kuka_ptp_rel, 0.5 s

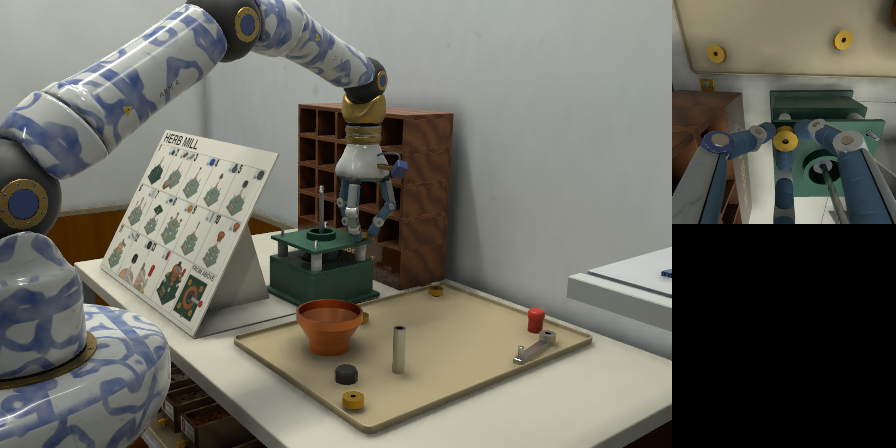R joints -13 52 6 58 -5 71 -135, 641 159 942, 0 -1 -100, -89 46 0, 23, tips 0 -18 147, 18 10 147, -17 10 148. Torso joints 526. Base. Camera -52 -717 1219, 57 79 -23, 81 -59 1

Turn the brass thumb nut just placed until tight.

PTP_REL {A1 -6.09, A2 -0.04, A3 -12.46, A4 0.28, A5 10.14, A6 -0.13, A7 53.62}
GRIP(4.2)
SET_thumb({thumb_x 0.0, thumb_y 16.4, thumb_z -8.9})
SET_index({index_x -21.0, index_y -12.0, index_z -13.1})
SET_middle({middle_x 19.8, middle_y -12.0, middle_z -14.7})
